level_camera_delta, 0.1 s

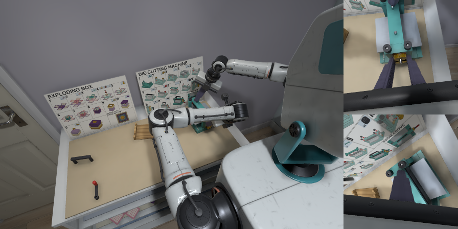R 104 664 741, -35 92 16, 87 38 -32, 0. L 168 702 594, -24 82 51, 91 0 42, 31. Base. Camera 784, -4 73 69, 100 6 0

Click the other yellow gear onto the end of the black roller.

R500509497496498497501 L498501502502499500491
